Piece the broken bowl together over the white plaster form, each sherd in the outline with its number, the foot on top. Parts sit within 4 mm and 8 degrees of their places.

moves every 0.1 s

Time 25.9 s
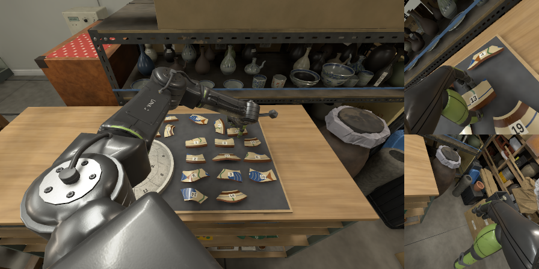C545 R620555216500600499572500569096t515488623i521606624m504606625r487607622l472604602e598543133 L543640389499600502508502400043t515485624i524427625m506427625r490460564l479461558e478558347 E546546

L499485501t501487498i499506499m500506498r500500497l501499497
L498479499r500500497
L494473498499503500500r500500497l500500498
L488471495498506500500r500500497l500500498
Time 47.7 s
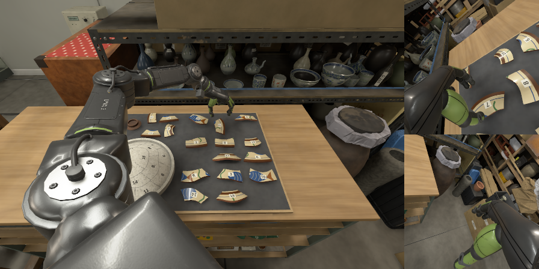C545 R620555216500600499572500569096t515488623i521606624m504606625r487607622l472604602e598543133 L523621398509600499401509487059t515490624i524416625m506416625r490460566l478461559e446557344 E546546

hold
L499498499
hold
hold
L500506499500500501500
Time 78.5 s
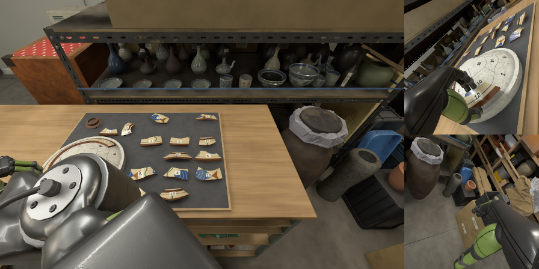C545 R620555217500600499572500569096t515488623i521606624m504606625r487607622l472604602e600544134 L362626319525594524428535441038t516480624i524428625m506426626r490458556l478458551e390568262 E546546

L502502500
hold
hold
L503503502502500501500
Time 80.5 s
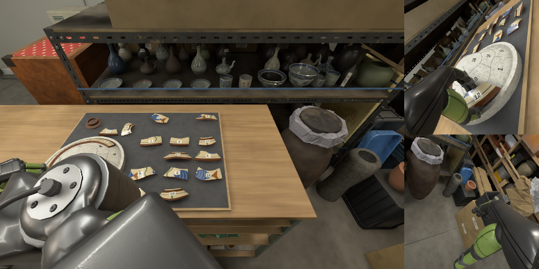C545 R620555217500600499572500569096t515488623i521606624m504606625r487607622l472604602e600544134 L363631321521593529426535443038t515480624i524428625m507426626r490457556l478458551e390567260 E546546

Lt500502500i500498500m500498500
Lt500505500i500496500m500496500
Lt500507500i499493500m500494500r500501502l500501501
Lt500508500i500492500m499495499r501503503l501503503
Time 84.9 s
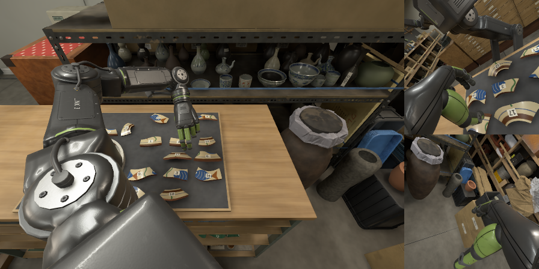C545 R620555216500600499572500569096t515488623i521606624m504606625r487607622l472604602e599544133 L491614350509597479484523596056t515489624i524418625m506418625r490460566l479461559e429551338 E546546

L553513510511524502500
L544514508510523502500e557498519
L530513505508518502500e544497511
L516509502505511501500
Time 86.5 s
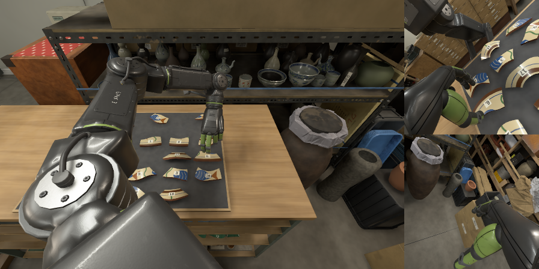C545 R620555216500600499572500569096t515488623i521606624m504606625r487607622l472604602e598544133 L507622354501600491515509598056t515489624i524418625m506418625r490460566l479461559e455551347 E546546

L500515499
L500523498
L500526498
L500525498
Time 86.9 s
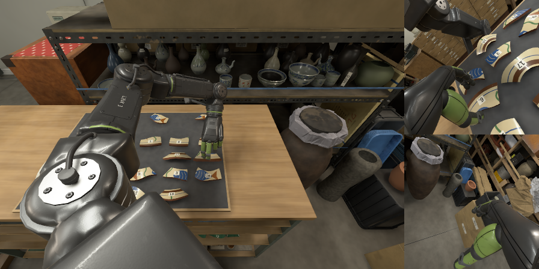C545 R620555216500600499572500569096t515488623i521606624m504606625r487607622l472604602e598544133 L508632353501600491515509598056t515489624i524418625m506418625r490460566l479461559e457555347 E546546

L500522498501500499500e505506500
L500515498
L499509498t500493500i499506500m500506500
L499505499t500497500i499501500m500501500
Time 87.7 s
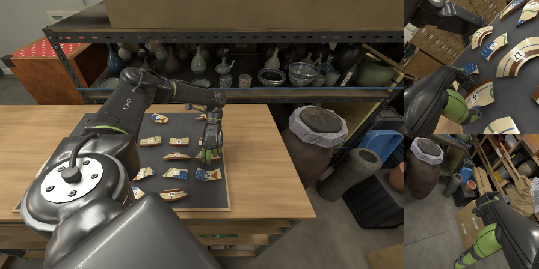C545 R620555216500600499572500569096t515488623i521606624m504606625r487607622l472604602e599544133 L508639353501600492516508598042t515482624i524424625m506425625r490460566l479460559e459558347 E546546

Lt500501500i501500500m501500500
L499499499t500496500i500502500m500502500r500500499l500500499
Lt501492499i499505500m500504499r500500497l500500497
Lt501489498i499506499m499505498l501500497
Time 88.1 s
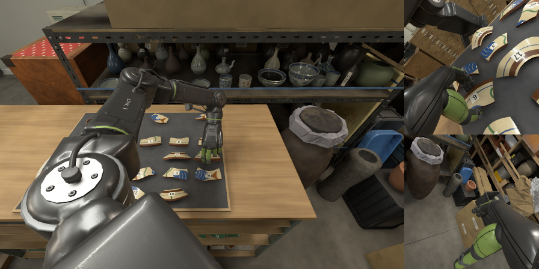C545 R620555216500600499572500569096t515488623i521606624m504606625r487607622l472604602e599544133 L508639353501600492516508598040t515480624i524424625m506426625r490460564l478461558e459558347 E546546

L499496499r500500497
L499491499t500489498i500507499m500506499r500500497l501499498
L499484500l501500498
L498480500500499500500r500500497l500500498
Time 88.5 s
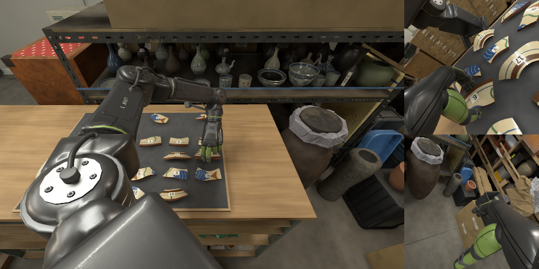C545 R620555216500600499572500569096t515488623i521606624m504606625r487607622l472604602e599544133 L507634353501600492515508598039t515480624i524425625m506427625r490460561l479460555e458557347 E546546

L495476499501495500500i499506499r500500497l500500498
L488476499502490500500
L472475501505481501500r500499497l500499498
L458475501507473502500
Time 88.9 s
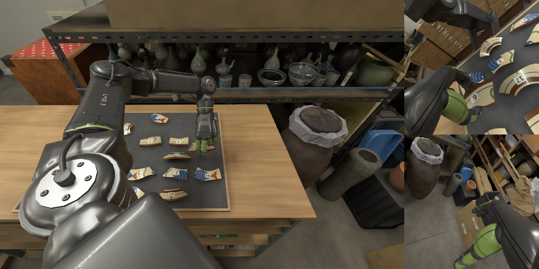C545 R619555216500600499572501569096t515488623i521606624m504606625r487607622l472604602e598544133 L499624353501600498494502600039t515480624i524425625m506427625r490459558l479459553e445552345 E546546

L450479500507470502500
L448484500507469502500t501489498r500499499l500499499
L448488500506469503500
L448491501506469504500
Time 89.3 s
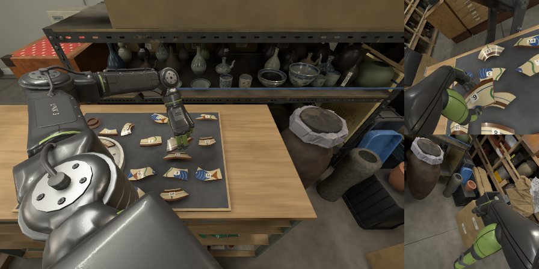C545 R620555216500600499572500569096t515488623i521606624m504606625r487607622l472604602e599544133 L478618354497600507451492587039t515480624i524425625m506427625r490458557l478458552e418551331 E546546

L448494501505469506500r499499499l500500499e456508455
Re498497498 L448495501505469506500
L448497501504469506500
L448499501503469507500
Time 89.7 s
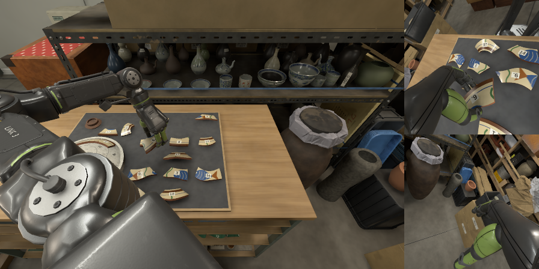C545 R620555216500600499572500569096t515488623i521606624m504606625r487607622l472604602e599544133 L455617355484598510418481554039t515480624i524425625m506427625r490458556l478458551e401554312 E546546

L449502501502469508500e480505463
L449503502502469508500e483505465
Re500500500 L450507502501469508500
L451510502500469508500
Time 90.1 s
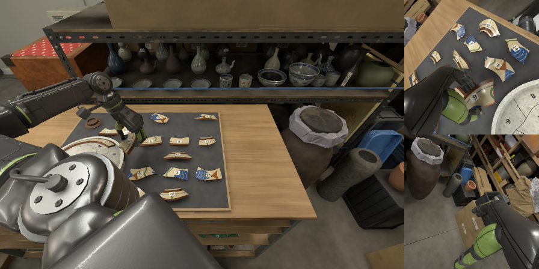C545 R620555216500600499572500569096t515488623i521606624m504606625r487607622l472604602e599544134 L432619356470595501405470512039t515480624i524425625m506427625r490458556l478458551e393556297 E546546

L457514502500469508500
L465518501499471508500
L479516500499478506500
L491511500499487504500e499502497
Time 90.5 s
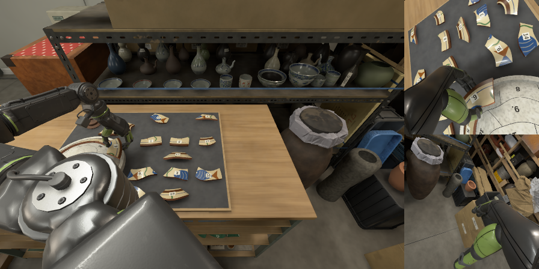C545 R620555216500600499572500569096t515488623i521606624m504606625r487607622l472604602e599544133 L419626355463592487411461477039t515480624i524425625m506427625r490458556l478458551e391554291 E546546

Re500500500 L498506501499494502500
hold
L501499500
hold
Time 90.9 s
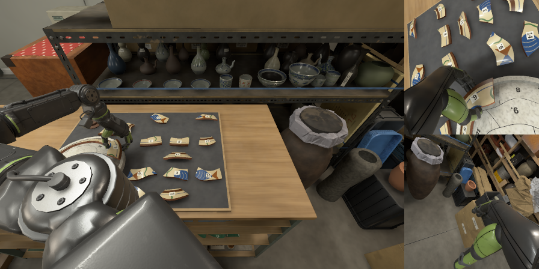C545 R620555216500600499572500569096t515488623i521606624m504606625r487607622l472604602e599544133 L418627355463592485412460475039t515480624i524425625m506427625r490458556l478458551e391555291 E546546

L501498500501500500500
hold
L500501500
L497506499
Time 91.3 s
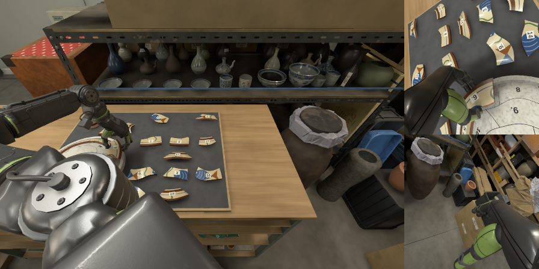C545 R620555216500600499572500569096t515488623i521606624m504606625r487607622l472604602e599544133 L418627355463592485412460474039t515480624i524425625m506427625r490458556l478458551e391555291 E546546

L496508498
L496507498501499499500
L497506498
L498503499
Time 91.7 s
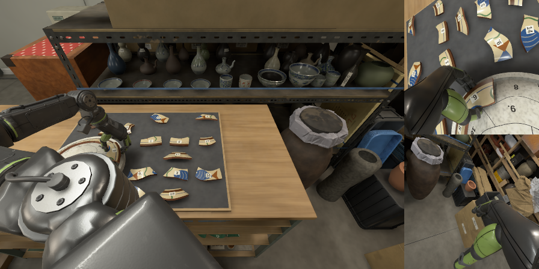C545 R620555216500600499572500569096t515488623i521606624m504606625r487607622l472604602e599544133 L416631354464592486412461473039t515480624i524425625m506427625r490458556l478458551e391555290 E546546

L500501500
hold
L501499500
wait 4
L502499500
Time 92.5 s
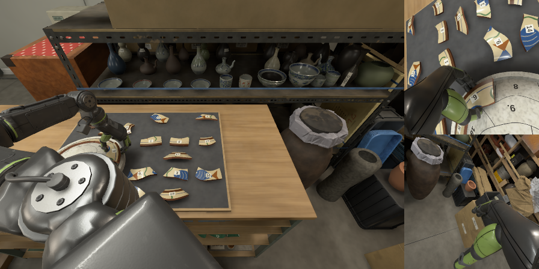C545 R620555216500600499572500569096t515488623i521606624m504606625r487607622l472604602e599544133 L416631354464592486412461473039t515480624i524425625m506427625r490458556l478458551e391555290 E546546

hold
L502499501
hold
hold
Lt501492499i500504500m500504499r500499500
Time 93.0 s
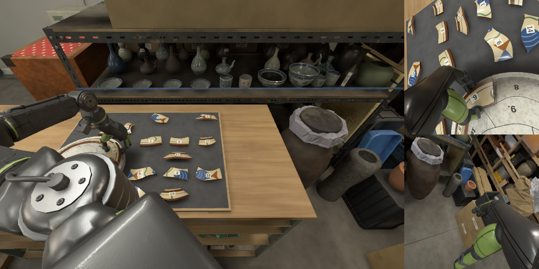C545 R620555216500600499572500569096t515488623i521606624m504606625r487607622l472604602e599544133 L416631354464592486412461473039t515480624i524425625m506427625r490458556l478458551e391555290 E546546

L502498500t500497500i500501500m500501500r500499500
Lt500501500i500499500m500499500r500501500
L502497501t500503500i500497500m500497500r500501500
L503495501t500505500i500495500m500495500
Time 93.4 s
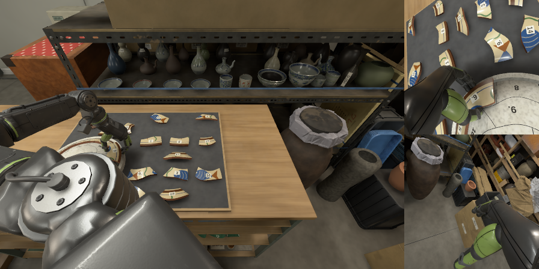C545 R620555216500600499572500569096t515488623i521606624m504606625r487607622l472604602e599544133 L417631355464592486412461473043t515482624i524423625m506425626r490458556l478458551e391555290 E546546

L504493502t500506500i500495500m500493500r500501504l500501503
L506490503i500497500
L509487504r500501507l501502506
L510485504l501501503
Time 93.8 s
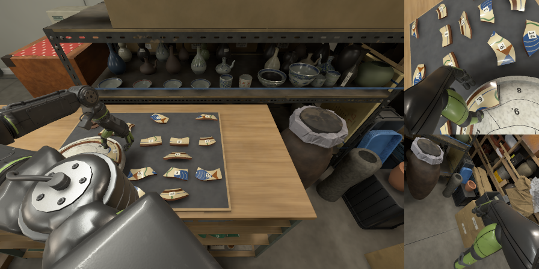C545 R620555216500600499572500569096t515488623i521606624m504606625r487607622l472604602e599544133 L419627356464592486412461473054t514487624i524419626m507418626r490459561l478460554e391554291 E546546

L509486504r500500504
L506491502r500500502l500500502
Lr500500502
hold
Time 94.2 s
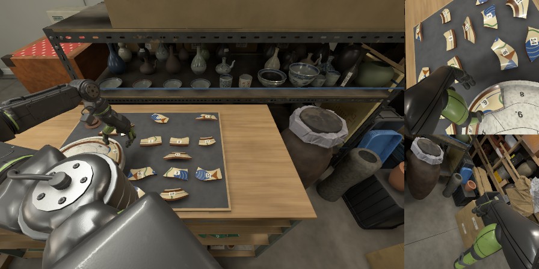C545 R620555216500600499572500569096t515488623i521606624m504606625r487607622l472604602e599544133 L421623357464592486412461473054t515488624i524419626m507418626r490460565l478461558e391554292 E546546

Ll501500502
Lt500503500i500497500m500498500
L499500500499501501500
L497502499498501502500m500498500
L497503499497501503500
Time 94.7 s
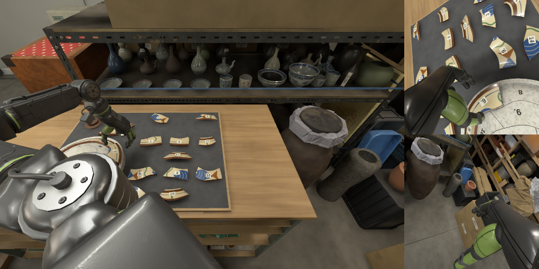C545 R620555216500600499572500569096t515488623i521606624m504606625r487607622l472604602e599544133 L420624356462591484412459475059t514490624i524416626m507416626r490460566l479461559e392553293 E546546

L497503499
L498501499498500501500
L500500499499500501500
hold
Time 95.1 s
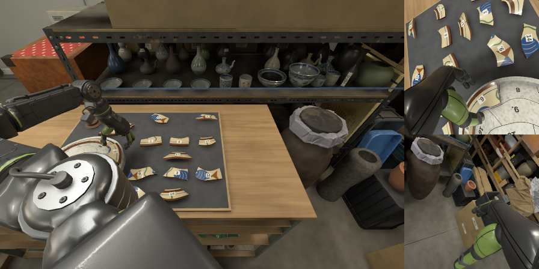C545 R620555216500600499572500569096t515488623i521606624m504606625r487607622l472604602e599544133 L419624356460590483413457476059t514490624i524416626m507416626r490460566l479461559e392553294 E546546

hold
L497505499
L494511497e499505497
L493512497
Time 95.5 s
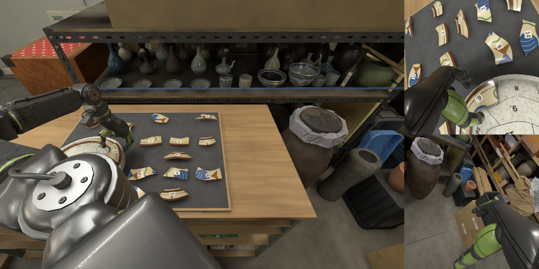C545 R620555216500600499572500569096t515488623i521606624m504606625r487607622l472604602e599544133 L417627355460590482413457476060t514490624i524416625m507416626r490460566l479461559e392553293 E546546

L495509498
L497505499
L498502499
L498500499
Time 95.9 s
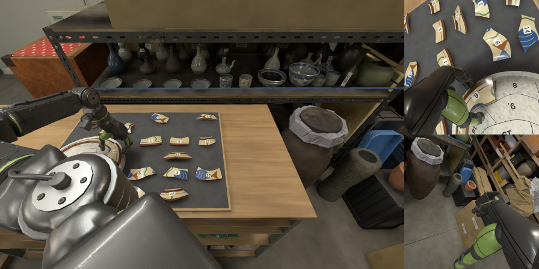C545 R620554216500600499572500569096t515488623i521606624m504606625r487607622l472604602e599544134 L416630354460590483413457476060t514490624i524416626m507416626r490460566l479461559e392554293 E546546

L498499499
L497498498
L496498498
L496498498
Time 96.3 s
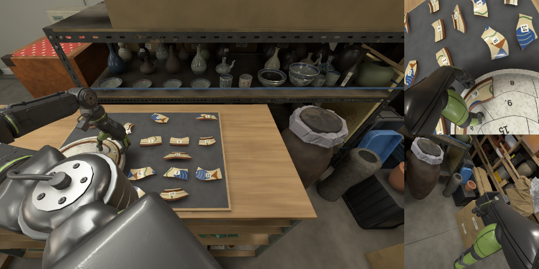C545 R620554216500600499572500569096t515488623i521606624m504606625r487607622l472604602e599544134 L414629354460590483413457476060t514490624i524416626m507416626r490460566l479461559e391554291 E546546

L497498499
L499498499
hold
L503497501
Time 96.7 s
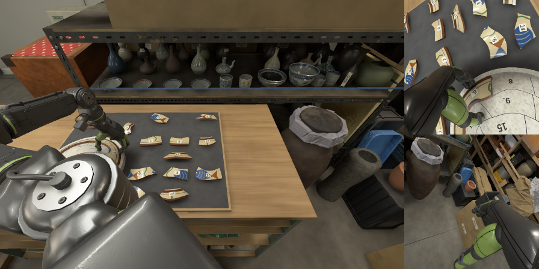C545 R620554216500600499572500569096t515488623i521606624m504606625r487607622l472604602e599544134 L413629353460590483413457476060t514490624i524416626m507416626r490460566l479461559e391554291 E546546

L504493502
L507489503
L509487504
L510486504
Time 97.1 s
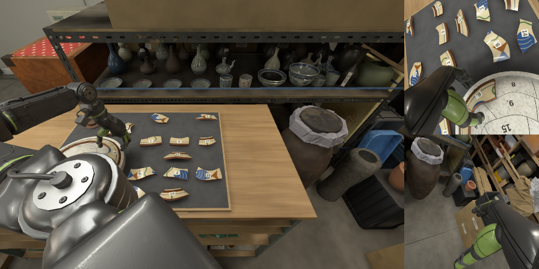C545 R620554216500600499572500569096t515488623i521606624m504606625r487607622l472604602e599544134 L416624355460590483413457476060t514490624i524416626m507416626r490460566l479461559e391553291 E546546

L509487503
L505492502
L502497501
hold
hold
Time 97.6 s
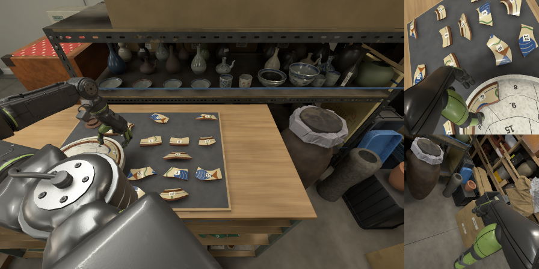C545 R620555216500600499572500569096t515488623i521606624m504606625r487607622l472604602e599544134 L418622355460590483413457476060t514490624i524416626m507416626r490460566l479461559e392552292 E546546

L501494500500505499500t501497500m500501500
L504488500501510498500t501493500i499503500m500503499r500500499l500500499
L511481501501519496500t500498500i500501500m500501500r500500501l500501500
L519477503501528494500t500495500i500503500m500503500r500500499l500500499e503504508
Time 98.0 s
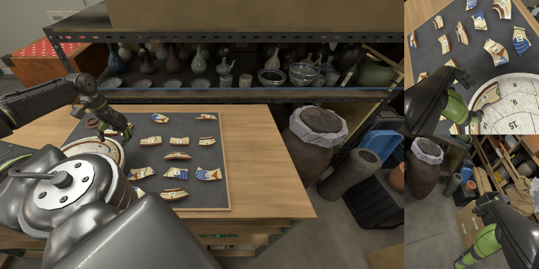C545 R620554216500600499572500569096t515488623i521606624m504606625r487607622l472604602e600544134 L419617356461592490409460490053t515486624i524417626m507418625r490460565l479461559e392552293 E546546

L530479507501532493500t499500500i500503500r500500501l500500501e507505519
L539484510500532492500t500496500i500502500r500500499l500499500e510503526
L543490511498532493500t500501500i500502500r500500501l500500501
L544495512498532493500i500501500
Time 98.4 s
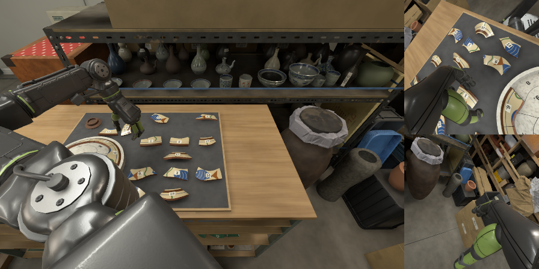C545 R620555216500600499572500569096t515488623i521606624m504606625r487607622l472604602e599544133 L435611360471596506411471534049t515484624i524420626m507420625r490460566l478461559e396554303 E546546

L544500512497532493500
L543502512496532493500
L544505512495532494500
L543507512495532495500
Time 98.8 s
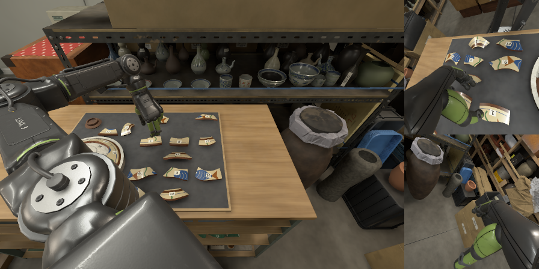C545 R620555216500600499572500569096t515488623i521606624m504606625r487607622l472604602e599544133 L454612365485598511434482573051t515486624i524420626m507420625r490460566l478461560e407552320 E546546

L543510512495532495500
L541513512494532496500
L537515511493532496500
L530515509493531497500
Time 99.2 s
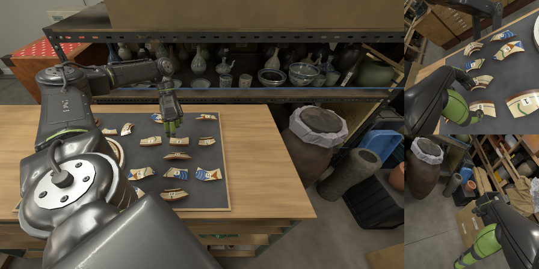C545 R620555216500600499572500569096t515488623i521606624m504606625r487607622l472604602e599544133 L471618370496600506475493597051t515486624i524420626m507420625r490460566l478461560e426551336 E546546

L520512506495523498500e537501519
Re500500500 L512508503497514499500
L504502501499506500500
L500500500500502500500
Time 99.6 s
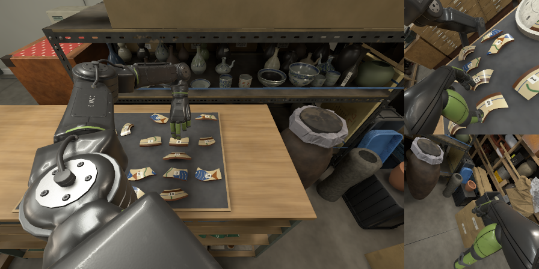C545 R620555216500600499572500569096t515488623i521606624m504606625r487607622l472604602e598544133 L477622372498600501499499600051t515486624i524420626m507420625r490460566l478461560e438552342 E546546

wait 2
L500499499
hold
L499499499
hold
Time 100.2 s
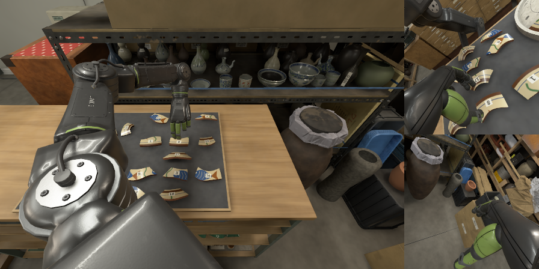C545 R620555216500600499572500569096t515488623i521606624m504606625r487607622l472604602e598544133 L477622372499600501500499600051t515486624i524420626m507420625r490460566l478461560e438552342 E546546

L499499498
hold
hold
hold
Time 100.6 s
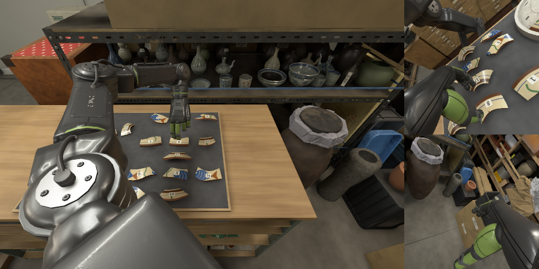C545 R620555216500600499572500569096t515488623i521606624m504606625r487607622l472604602e599544133 L477622371499600501500499600051t515486624i524420626m507420625r490460566l478461560e437552342 E546546

L499506500
L499515501501500500500
L499523501
L499526501
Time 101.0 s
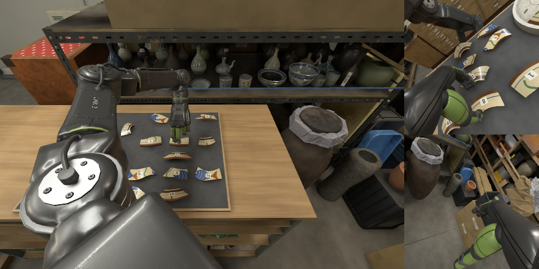C545 R620555216500600499572500569096t515488623i521606624m504606625r487607622l472604602e599544133 L477629372499600502500498600051t515486624i524420626m507420625r490460566l478461560e439554342 E546546

L500526501
L500522501
L500515500
L499509499t500494500i500506500m500506500
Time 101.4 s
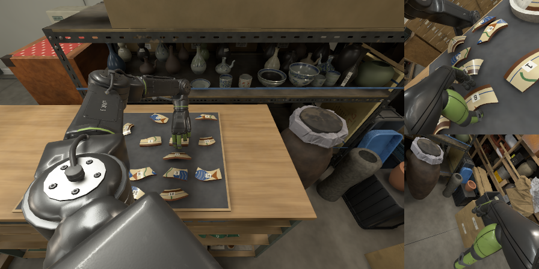C545 R620555216500600499572500569096t515488623i521606624m504606625r487607622l472604602e598544133 L477638372499600502500498600050t515486624i524421626m507420625r490460566l478461560e442558343 E546546

L499505499t500498500i500501500m500501500
Lt500494499i500503499m500503499r500500498l501500499
Lt500496500i500506500m500505500r500500499l501500500
Li500505500m500505500r500501500
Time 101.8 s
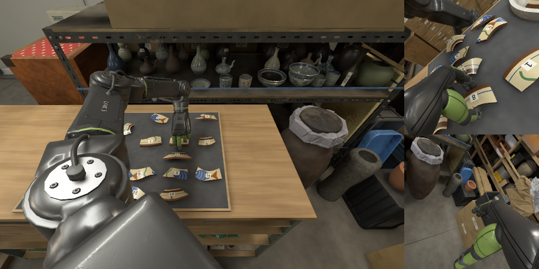C545 R620555216500600499572500569096t515488623i521606624m504606625r487607622l472604602e599544133 L477639372499600502500498600038t515480624i524427625m507426625r490460565l479461559e443558343 E546546

L500499499t500497500i500504500m500504500r500500501
Lt500501500i500501500m500501500
Lt500496500i500502500m500502500r500500499l500500499
Lt501492499i499504499m500504499r500500497l500500498
Lt501489498i499506499m500505498l500500497
L500495500r500500497
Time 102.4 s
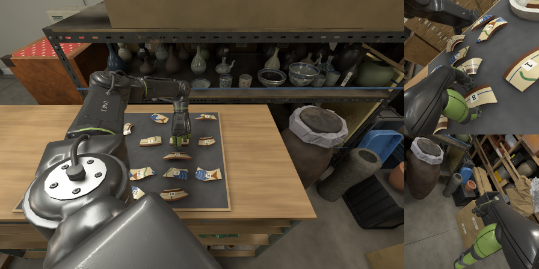C545 R620555216500600499572500569096t515488623i521606624m504606625r487607622l472604602e599544133 L477639372499600502500498600035t515478624i523429625m507428625r490460564l479461558e442558343 E546546

L500491500t501489498i500506499m499506499r500500497l501499497
L500485499t500489498r500500497
L498479498r500500497l501499498e492490498
L495475496502497500500r500500497l500500498e485487496
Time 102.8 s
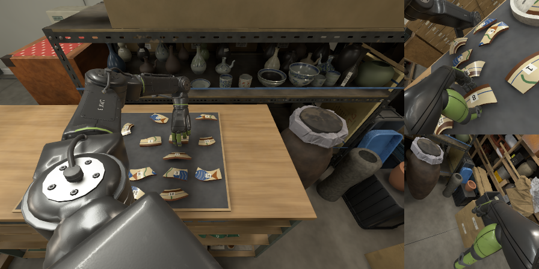C545 R620555216500600499572500569096t515488623i521606624m504606625r487607622l472604602e599544133 L477634372499600502500498600034t515478624i524429625m506428625r490460560l479460555e440556343 E546546

L491474491503492500500
L478473481504484500500i499506499r500499498l500500498
L467472472506477501500
L460476465507473501500
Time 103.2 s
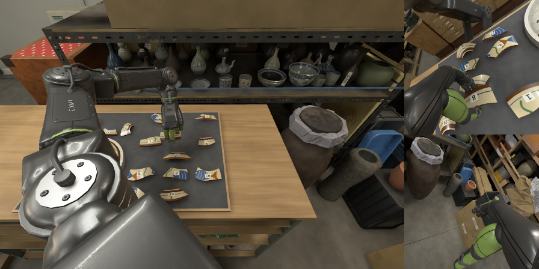C545 R620555216500600499572501569096t515488623i521606624m504606625r487607622l472604602e598543132 L468623365497600508478491597034t515478624i524429625m506428625r490459558l479460552e421551333 E546546

L458483463507473501500r500499499l500499499
L457489462507473502500e447505440
Re500501500 L458492463506473503500e456506435
L457497463505473504500r499499499l500499499e463505434
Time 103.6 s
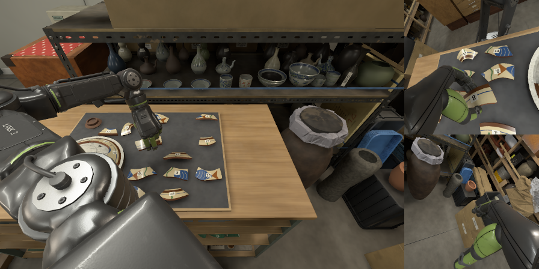C545 R620555216500600499572500569096t515488623i521606624m504606625r487607622l472604602e599544133 L450617350489598516442481579034t515478624i523429625m506428625r490459557l478459552e398553308 E546546

L457500464505474505500e472501434
L456505465505474505500e479499433
Re499499499 L458509468505473505500e486497436
L463515474504473506500e492497447
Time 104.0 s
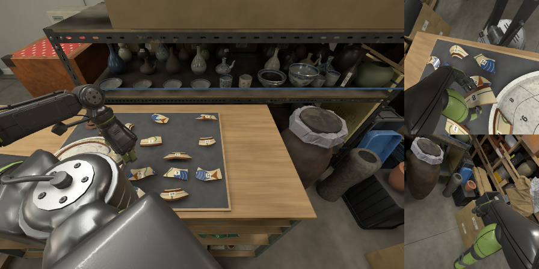C545 R620555216500600499572500569096t515488623i521606624m504606625r487607622l472604602e599543133 L431619336476596517418470549034t515478624i523429625m506428625r490458556l478458551e389553280 E546546

L470519481503475506500e497499461
Re499499499 L481518490502481505500
L492514498501489503500
L498507501500495502500
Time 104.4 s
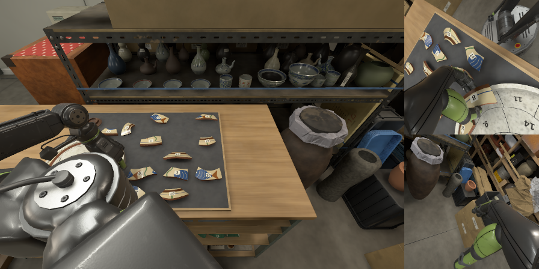C545 R620555216500600499572500569096t515488623i521606624m504606625r487607622l472604602e599544134 L421626330465593512410463523034t515478624i523429625m506428625r490458556l478458551e388552269 E546546

hold
hold
hold
L500499500
hold
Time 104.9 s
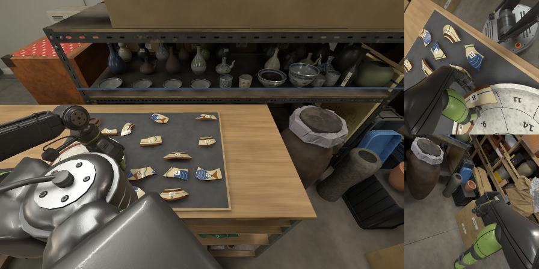C545 R620555216500600499572500569096t515488623i521606624m504606625r487607622l472604602e599544133 L421627330464593511410462522034t515478624i523429625m506428625r490458556l478458551e388552269 E546546

L499502501
L497506502501500500500
L496508503
L495508503
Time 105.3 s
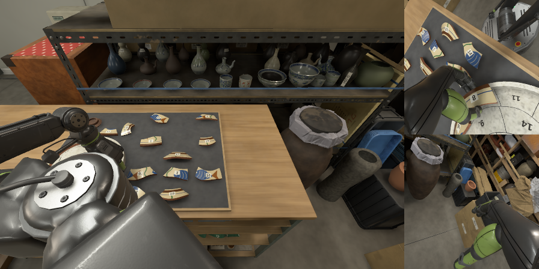C545 R620555216500600499572500569096t515488623i521606624m504606625r487607622l472604602e599544133 L419629331464593512410462522034t515478624i523429625m506428625r490458556l478458551e388553269 E546546

L497506502
L499503501500501500500
L500501501
L500500501
